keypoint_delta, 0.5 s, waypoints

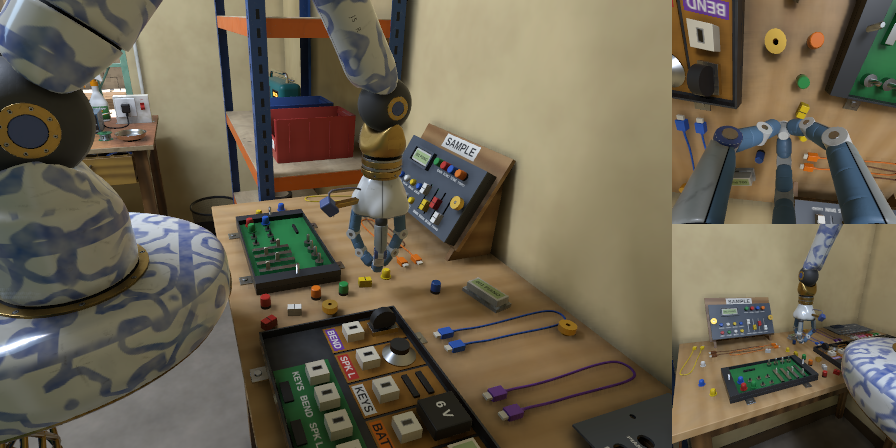R 72 360 616, 1 100 1, 1 -1 100, 10, tips 0 -13 146, 11 6 146, -11 7 146. Base. Camera 426, 1 43 90, 100 -1 0

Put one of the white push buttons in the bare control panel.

R334499623498499509498499489t500509495i487493492m513493492 B500500500
